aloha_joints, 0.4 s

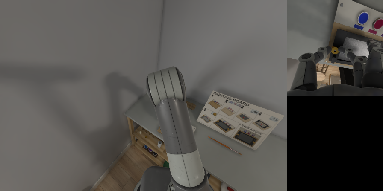R joints -37 35 -37 119 21 43 75, 522 39 48, 0 -3 -100, -30 -95 3, 20, tips 0 -23 175, 30 103 173, 0 20 177, -30 103 172. Torso joints 732. Base. Camera 23 167 807, 73 9 -68, 12 -99 0
[-0.651, 0.608, -0.649, 2.075, 0.372, 0.748, 1.309, 0.13, 0.000, -0.023, 0.175, 0.030, 0.103, 0.173, 0.000, 0.020, 0.177, -0.030, 0.103, 0.172, 0.732, 0.000, 0.000, 0.000]

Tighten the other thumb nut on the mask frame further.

[-0.698, 0.631, -0.709, 2.076, 0.433, 0.778, 1.500, 0.01, 0.000, -0.007, 0.168, 0.030, 0.094, 0.177, 0.000, -0.007, 0.165, -0.030, 0.095, 0.177, 0.732, 0.000, 0.000, -0.001]
